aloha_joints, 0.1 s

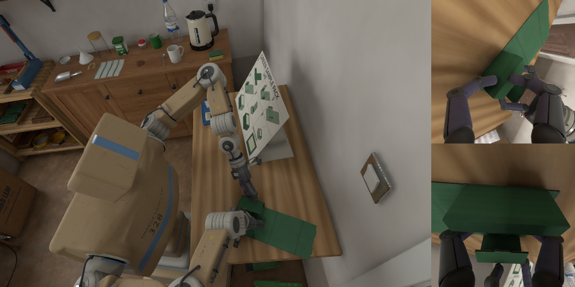R joints 113 5 -107 96 -50 10 21, 404 32 1, 11 40 -91, -97 25 -1, 29, tips 0 -24 128, 0 21 128. L joints 122 38 -114 124 -39 -3 -56, 416 90 50, 32 -53 -78, 48 -62 62, 20, tips 0 19 130, 0 -17 130. Torso joints 372. Base. Camera 473 -294 922, -21 58 -79, 98 14 -16
[2.131, 0.657, -1.982, 2.169, -0.676, -0.056, -0.976, 0.16, 0.000, 0.019, 0.130, 0.000, -0.017, 0.130, 1.979, 0.093, -1.864, 1.678, -0.864, 0.168, 0.364, 0.23, 0.000, -0.024, 0.128, 0.000, 0.021, 0.128, 0.372, 0.000, 0.000, 0.000]

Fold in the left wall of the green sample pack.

[2.167, 0.560, -1.979, 2.118, -0.759, 0.008, -0.903, 0.16, 0.000, 0.019, 0.130, 0.000, -0.018, 0.131, 1.967, 0.089, -1.870, 1.673, -0.859, 0.165, 0.358, 0.28, 0.000, -0.026, 0.130, 0.000, 0.025, 0.131, 0.372, 0.000, 0.000, 0.000]
